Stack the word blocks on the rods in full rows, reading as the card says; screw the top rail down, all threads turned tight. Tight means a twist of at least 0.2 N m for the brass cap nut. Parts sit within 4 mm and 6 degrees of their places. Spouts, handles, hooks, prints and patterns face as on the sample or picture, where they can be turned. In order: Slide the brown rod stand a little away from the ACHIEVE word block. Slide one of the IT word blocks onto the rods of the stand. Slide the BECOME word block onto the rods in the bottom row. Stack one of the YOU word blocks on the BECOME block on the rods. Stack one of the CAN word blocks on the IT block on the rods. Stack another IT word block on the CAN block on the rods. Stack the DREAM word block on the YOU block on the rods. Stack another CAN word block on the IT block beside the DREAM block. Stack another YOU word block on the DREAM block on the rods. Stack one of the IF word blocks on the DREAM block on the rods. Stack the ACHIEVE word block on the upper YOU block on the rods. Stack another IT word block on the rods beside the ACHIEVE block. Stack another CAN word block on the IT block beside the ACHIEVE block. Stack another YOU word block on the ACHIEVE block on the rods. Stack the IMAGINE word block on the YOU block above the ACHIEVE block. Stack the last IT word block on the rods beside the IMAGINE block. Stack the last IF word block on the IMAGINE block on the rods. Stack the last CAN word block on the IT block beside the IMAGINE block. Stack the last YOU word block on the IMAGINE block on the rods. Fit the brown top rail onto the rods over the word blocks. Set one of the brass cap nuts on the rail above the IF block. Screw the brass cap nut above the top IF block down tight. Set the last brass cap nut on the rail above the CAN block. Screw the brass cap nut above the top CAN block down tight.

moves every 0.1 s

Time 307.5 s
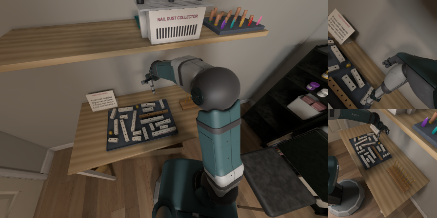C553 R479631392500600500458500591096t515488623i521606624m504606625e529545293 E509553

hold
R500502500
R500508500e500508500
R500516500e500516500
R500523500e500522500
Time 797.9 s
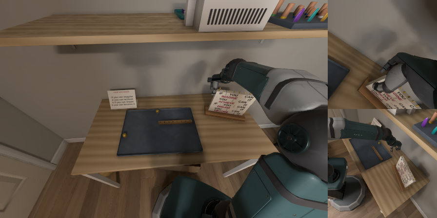C549 R573610379503600502513498599023t516520625i516572625m506544574e557538264 E526549

R457535490500496503500t500506499i500495499m500500499
R457536489500496504500t500501500i500499500m500499500
R457536489500496504500t500504499i500496499m500500499
R456536489500496504500t499498500i499502500m500500501
R456537488500496504500
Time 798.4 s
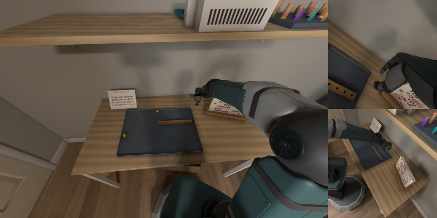C549 R551628373497600502506498600019t515523624i515570625m506543574e553538263 E526549

R457537487499495503500i500502501
R458536486499495503500
R458536486499496504500
R460535486500496504500
R463532487500496503500
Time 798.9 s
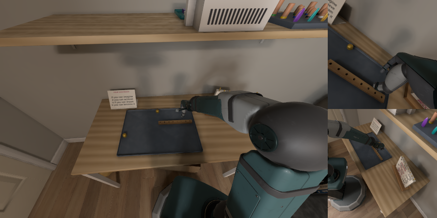C549 R530647366491600501498499600021t515522624i516572625m506543574e548540269 E526549

R470528489499496502500
R477524492499497502500
R486518495
R493512497
R498506499
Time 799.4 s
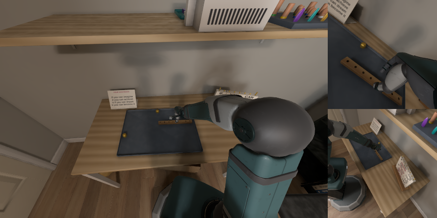C549 R522657363489599499495500600021t515522624i516572625m506543574e545542274 E526549

hold
hold
hold
R500505500
R501510500
R501513500
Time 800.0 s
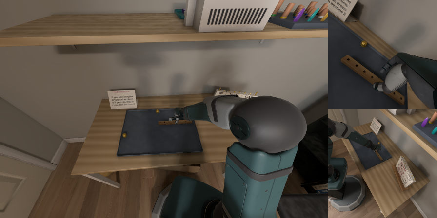C549 R522660363489599499495500600021t515522624i516572625m506543574e545543276 E526549

R501513500
R500512500
R500512500
R500509500
R501506500
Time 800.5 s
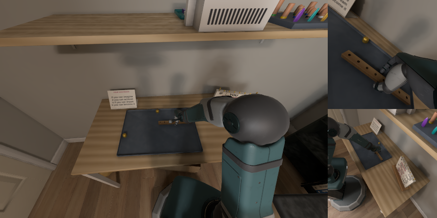C549 R522666363489599499495500600021t515522624i516572625m506543574e544546280 E526549

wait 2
R500500500
hold
Rt500505501i499495500
hold
Rt500505500i500495500
Rt500506500i500494500
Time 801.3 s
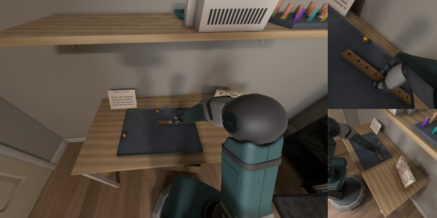C549 R522666363489599499495500600016t515525625i515568626m506543574e544546281 E526549

Rt500506500i500494500
Ri500494500
Rt500504499i501495499
Rt501512496i502487496m500500497
Rt502519493i504480492
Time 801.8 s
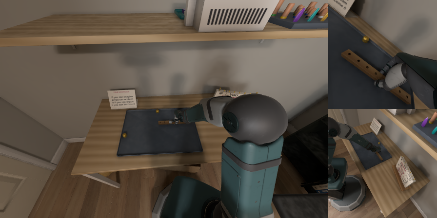C549 R522666363489599499495500600009t515529625i515563626m506544573e544546281 E526549

Rt502521492i503479492m500500497
Rt502523492i503479492m500500497
Rm500500497
Rt502522493m500500497
Rm500500497
hold
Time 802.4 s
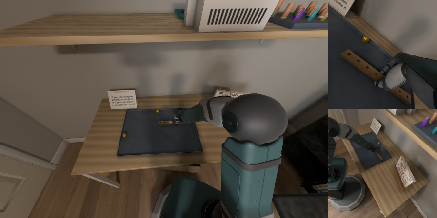C549 R522666363489599499495500600009t515529624i515562625m507544568e544546281 E526549

Rt502521493i503481493m500500497
R499500500501497498500t502519494i503483494m500500497
R499501500501493495500t502517495i503484495m500500497
R499501500501490493500t502516496i503485496m500501498
R498501500501489492500t501515496i502486496m500501498
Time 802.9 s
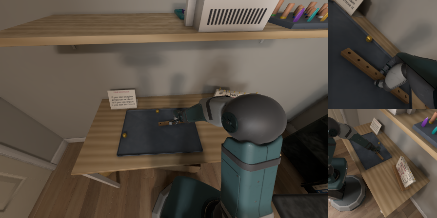C549 R522666363495600500487499599009t515529624i516562626m507544564e543546281 E526549

R498501499502487491500
R498502499502485490500t501514496i501487496
R498502499503485490500
R498502499503485490500
R498502498503487491500i502488496
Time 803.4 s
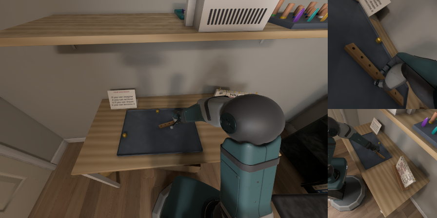C549 R522666363513599506460499592010t516529624i515563626m507545563e542546281 E526549

R499502498503488492500
R499502499503490493500
R499501499502492495500
R499498499501496497500
R500494499501498499500
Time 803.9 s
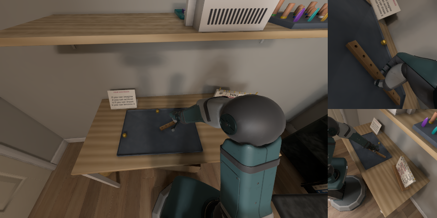C549 R522666363520597512449500586010t516529624i515563626m507545563e542546280 E526549

R500487500
R500483500
R500483500
R500487500
R500492500
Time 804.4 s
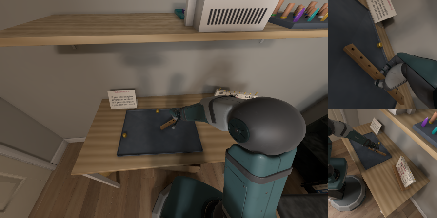C549 R521658363520597513448500586010t515529624i515563626m507545563e543543275 E526549

hold
hold
hold
R505492502500501500500
R511483504500503500500
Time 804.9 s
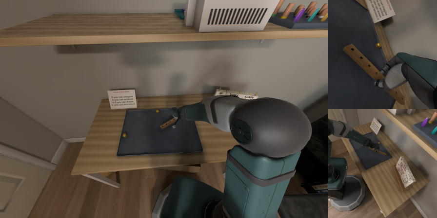C549 R523656363521597513449500586010t515529624i515563626m507545563e544542274 E526549

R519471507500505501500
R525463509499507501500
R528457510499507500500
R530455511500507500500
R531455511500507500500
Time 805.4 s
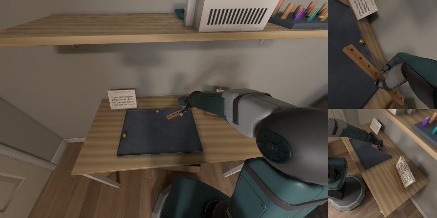C549 R536636368521597510460500592010t515529624i515563626m507545563e548538265 E526549

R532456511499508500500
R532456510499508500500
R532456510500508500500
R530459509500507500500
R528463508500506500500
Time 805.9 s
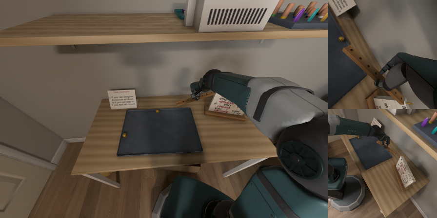C549 R549615373521598506471500596010t515529624i515563626m507545563e552536259 E526549

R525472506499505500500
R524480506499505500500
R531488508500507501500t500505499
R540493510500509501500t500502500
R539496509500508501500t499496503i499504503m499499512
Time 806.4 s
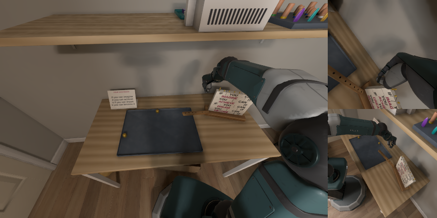C549 R566605377520598502484501599000t516540622i517553623m507545563e554537261 E526549

R522498505500504500500t499497503
R507499501t499499502i499502502
Rt500504501i500497501
R498502499t500491500i499508500
R492509498500499500500t500482500i499517500
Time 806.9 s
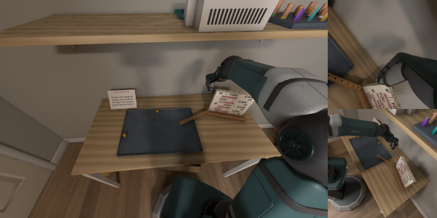C549 R569606377520598502486501599001t515535625i516558626m506544574e555537262 E526549

R486517495500498500500i499519500
R478528491500496500500i500511499
R472536488500495500500i500504499
R468540487500494501500
R467541486500494501500
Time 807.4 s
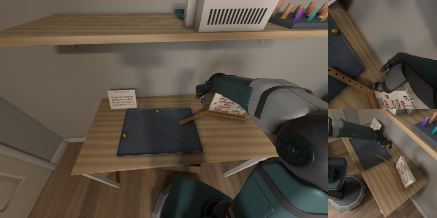C549 R556622372519598504478501598023t515521625i515573625m506544574e553537261 E526549

R467542485500494501500
R467542485500494501500
R467543485500493501500
R468541485500493501500
R470538485500494501500
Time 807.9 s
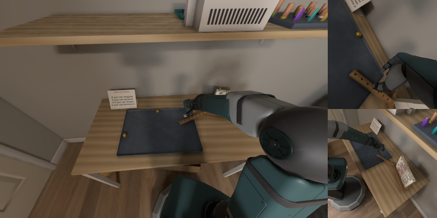C549 R540644365518598506467500594023t515521625i515574625m506544574e550538265 E526549

R474533487500495501500
R480528490500496501500
R486522493500497500500
R492515496
R496509498
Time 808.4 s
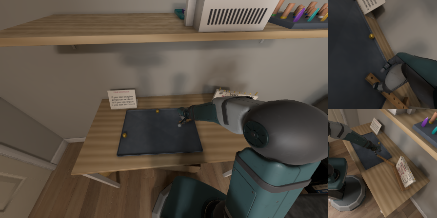C549 R533656361517598507462500593023t515521625i515574625m506544574e547540271 E526549

hold
R499501500500500500500
hold
R500500500
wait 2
R500505501
R501510502
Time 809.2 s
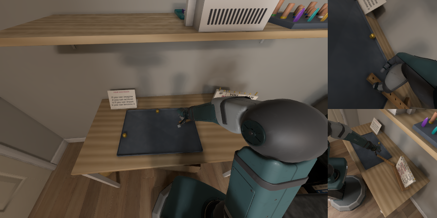C549 R533658361517598507462500593023t515521625i515574625m506544574e547541272 E526549

R501514502
R500514501
R500514500
R500513500
R500510500
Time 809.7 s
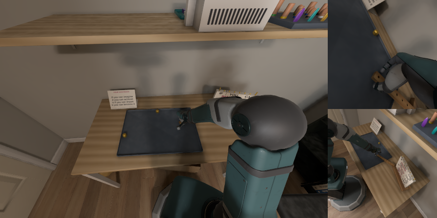C549 R533665362517598507462500593023t515521625i515574625m506544574e546544278 E526549

R500506500
hold
hold
hold
Rt500507499i499496500
Rt500507500
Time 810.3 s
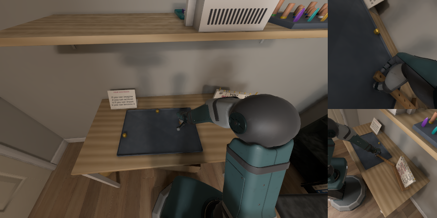C549 R533666362517598507462500593020t515524624i515572625m506544574e546545279 E526549

Ri500496500
Rt500504500i500495500
Rt500504500
Rt500505500i500495500
Ri500495500
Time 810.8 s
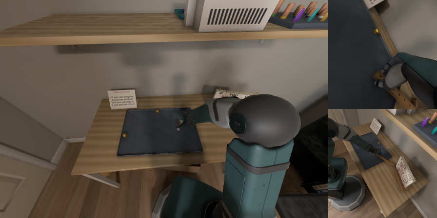C549 R533666362517598507462500593010t515530625i515567626m506544574e546545279 E526549

Rt500500499i500499500
Rt501504499i501496499m500500499
Rt501508498i501493498m501500497
hold
Rt500508498i500492498m500500497
Ri501492498m500500497
Rm500500497
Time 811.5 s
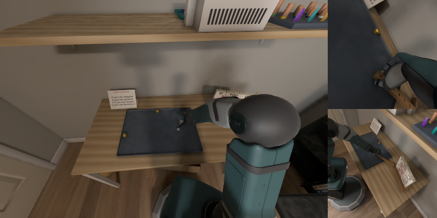C549 R533666362517598507462500593009t515531624i515566625m506544570e546545279 E526549

Rm500500497
R500497500
R500491500m500500497
R500485500
R500482499t501507498m500500497
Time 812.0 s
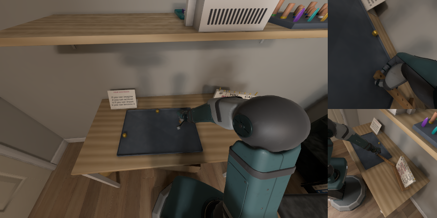C549 R533662362517598507462500593009t515531624i515566625m507544566e546543276 E526549

R500481500
R500482500
R500484500m500501498
R500488500
R501492500
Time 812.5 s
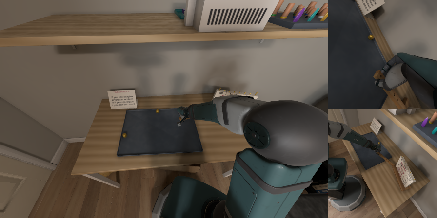C549 R533654362517598507462500593009t515531624i515566625m507545563e547540270 E526549

hold
hold
R500500500
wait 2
R501494500
R502488501
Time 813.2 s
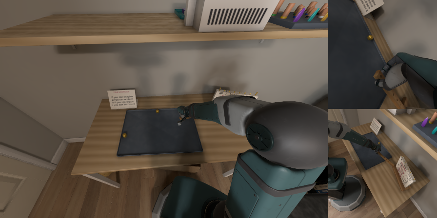C549 R533652361517598507462500593009t515531624i515566625m507545563e547540269 E526549

R504481501
R506476502501500499500
R509470504501500498500
R513465505501500498500
R516463506501500497500
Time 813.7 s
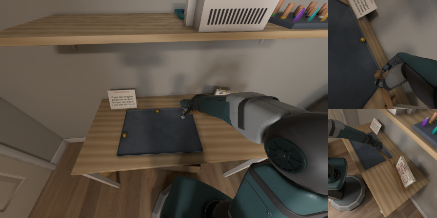C549 R537637363520598509462500593009t515531624i515566625m507545563e549537261 E526549

R519464507501500497500
R521466509501500496500
R524468510501500496500
R526470510502500496500
R527473510502500496500
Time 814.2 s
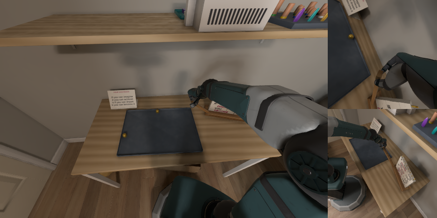C549 R549621368526596511462500593009t515531624i515566625m507545563e551535256 E526549

R525478510502500496500
R523481509502500496500
R518481507501501497500
R513478504500502499500
R503476501501503502500
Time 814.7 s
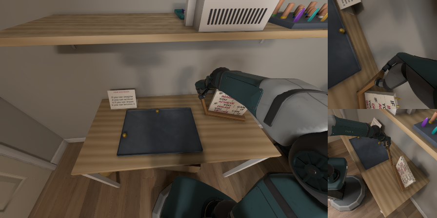C549 R557611371530595512463500593009t515531624i515566625m507545563e553535255 E526549

R494475497501505505500
R482482492501507508500
R473492489500508511500
R468498487500510514500
R467500486500511515500
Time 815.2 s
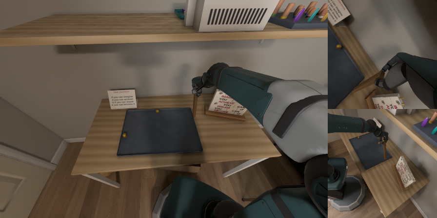C549 R545604367513599510478493597009t515531624i515566625m507545563e552534249 E526549

R466501486500511515500
R466502486500511516500
R466501487499511516500
R466501486499510516500
R466502486498510516500
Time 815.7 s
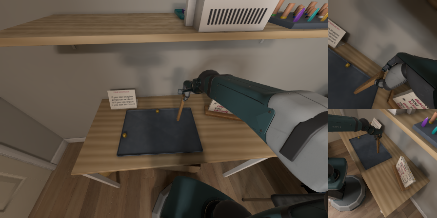C549 R529604360490599509498490600009t515531624i515566625m507545563e551534242 E526549

R466502486498510515500
R469501488498509514500
R472501489498508513500
R476501490498506511500
R479501491498505509500
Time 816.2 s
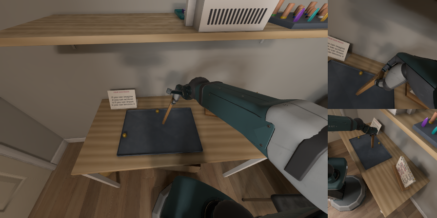C549 R513605354466594509515496599009t515531624i515566625m507545563e552533239 E526549

R484501493498504507500
R488500495498503505500
R491500497499502504500
R493500497499502503500
hold
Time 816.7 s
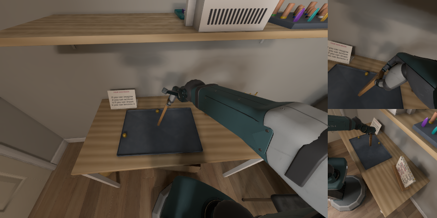C549 R507605352459591508520500598009t515531624i515566625m507545563e552533238 E526549

R498500499500500501500
hold
hold
hold
R498500495500500501500
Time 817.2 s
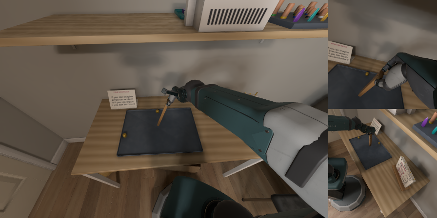C549 R507605352458591509520500598009t515531624i515566625m507545563e552533238 E526549

R495500490501500502500
R491501484501500504500
R489502480501500505500
R487504477501500506500
R486506476501500506500
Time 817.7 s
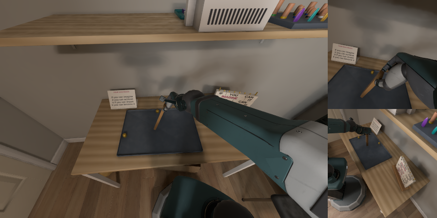C549 R502607343451587511521499598009t515531624i515566625m507545563e554534231 E526549

R486509478500500506500
R489512482500500505500
R495513488
R502512493500499500500
R511509495499499497500
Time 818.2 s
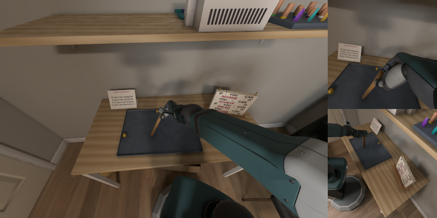C549 R499612336447584511520500598009t515531624i515566625m507545563e556534228 E526549

R520507495499500495500
R527507496498499492500
R531510497498497488500
R534513501498495485500
R534515505498493484500
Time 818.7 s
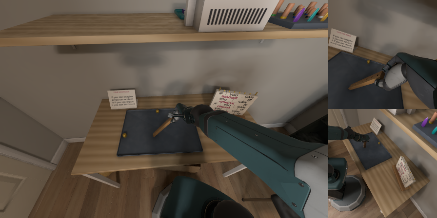C549 R512617334462592507516500599009t515531624i515566625m507545563e556534225 E526549

R531517510498491483500
R528518513498489484500
R526518517499488484500
R523518521500487485500
R520520524501487486500
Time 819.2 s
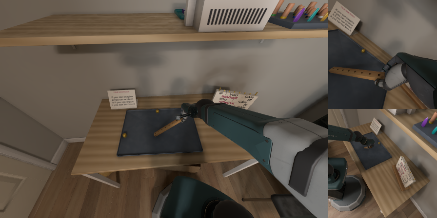C549 R527627341489599499496500600009t515531624i515566625m507545563e552533236 E526549

R517522526502486486500
R514523527503486487500
R512524528503486487500
R509525529504486488500
R506526529504486489500
